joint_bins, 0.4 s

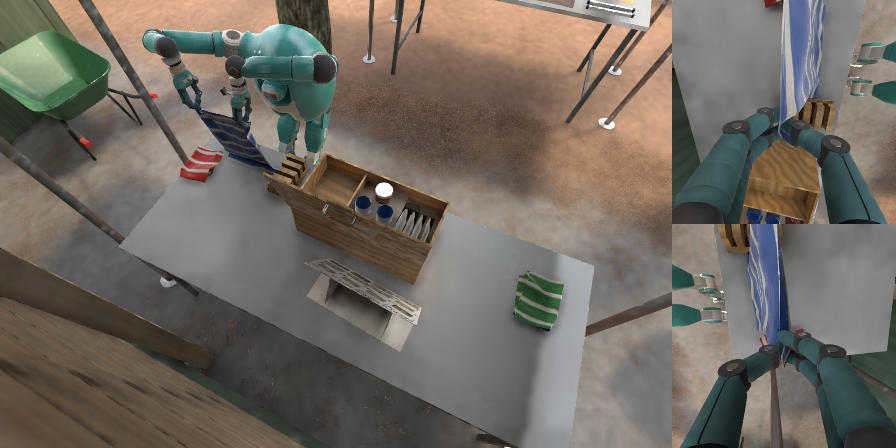R joints 116 75 -57 107 113 -95 65, 461 -162 385, 14 23 -96, 99 -2 13, 0, tips 0 -2 144, 12 1 146, -12 3 147. L joints 145 59 -92 102 -62 83 -110, 461 65 378, 16 -6 -99, -99 2 -16, 0, tips 0 4 146, 12 -2 147, -12 -2 146. Torso joints 424. Base. Camera 1235 861 1382, -43 -23 -87, -42 91 -3

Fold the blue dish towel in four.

114 120 121 116 112 139 115 0 128 128 128 128 128 128 128 128 128 115 121 119 118 117 115 118 0 128 128 128 128 128 128 128 128 128 128 128 128 128
